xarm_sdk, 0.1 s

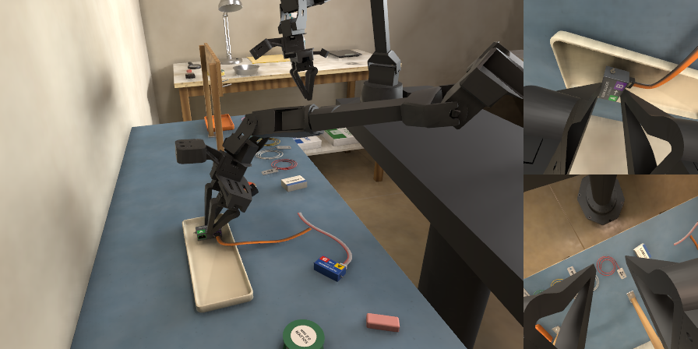R 384 -141 183, -13 16 -98, 5 99 16, 37. L 621 149 34, 50 9 -86, -18 98 0, 24. Camera 564 725 418, -7 -89 -45, -99 10 -4
right.set_servo_cartesian([384.0, -141.1, 183.2, 170.9, -7.6, 178.4])
right.set_gripper_position(478)
left.set_servo_cartesian([620.8, 148.7, 33.8, 179.8, 30.5, -169.6])
left.set_gripper_position(311)

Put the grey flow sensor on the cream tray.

right.set_servo_cartesian([384.1, -141.0, 183.2, 170.9, -7.5, 178.4])
left.set_servo_cartesian([622.9, 150.4, 27.0, 179.9, 30.2, -169.6])
left.set_gripper_position(182)
